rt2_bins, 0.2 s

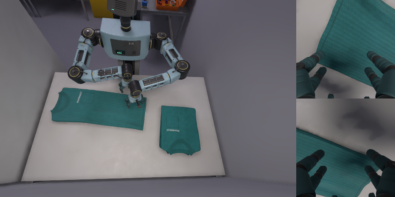R 325 17 108, 0 0 -100, -26 96 0, 79, tips 19 -48 131, 19 48 131, -19 48 131, -19 -48 131. L 442 70 108, 0 0 -100, 35 -94 0, 80, tips 19 48 131, 19 -48 131, -19 -48 131, -19 48 131. Base. Camera 859 75 1056, -43 9 -90, 1 100 9

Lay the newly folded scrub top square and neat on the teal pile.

0 127 132 128 128 127 131 73 128 128 128 128 128 128 128 128 128 128 128 128 128 128 127 128 128 125 70 128 128 128 128 128 128 128 128 128 128 128 128 128 128 128
